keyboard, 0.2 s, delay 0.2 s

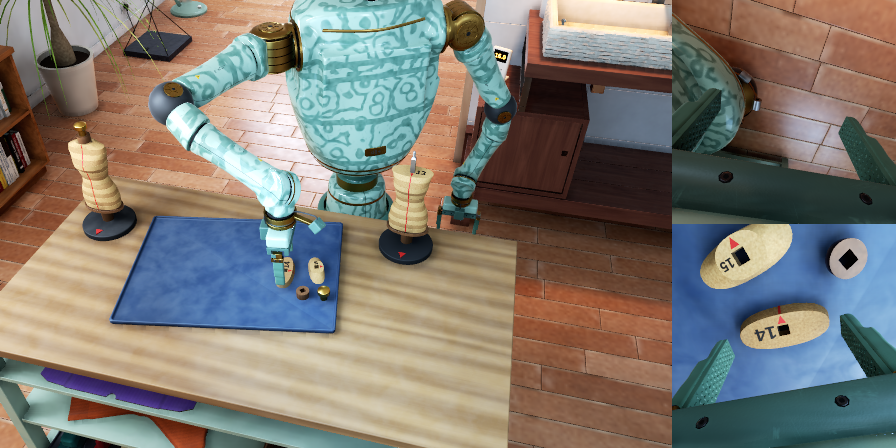R -117 980 1015, 0 100 0, -10 0 -99, 99. L 411 1400 1615, 0 100 0, 98 0 -21, 110. Base. Camera 1862, 0 65 76, 100 0 0

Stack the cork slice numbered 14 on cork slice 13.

R> f8
